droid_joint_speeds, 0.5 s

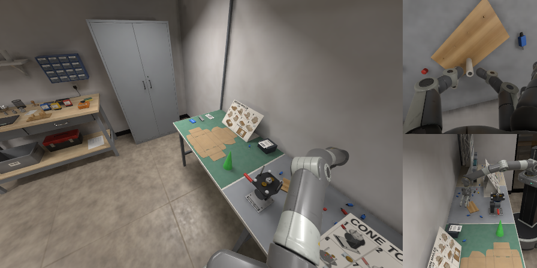R joints 13 73 -40 52 23 78 -95, 709 -359 90, 4 2 -100, 90 43 4, 26, tips 0 -26 176, 30 124 157, 0 24 178, -30 124 157. Torso joints 842. Base. Camera 23 181 904, 75 22 -62, 28 -96 0

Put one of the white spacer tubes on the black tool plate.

[0.00, 0.00, 0.00, 0.00, 0.00, 0.00, 0.00, 0.93, 0.000, 0.017, 0.000, 0.000, 0.000, 0.000, 0.000, -0.016, 0.000, 0.000, 0.000, 0.000, 0.000, 0.000, 0.000, 0.000]
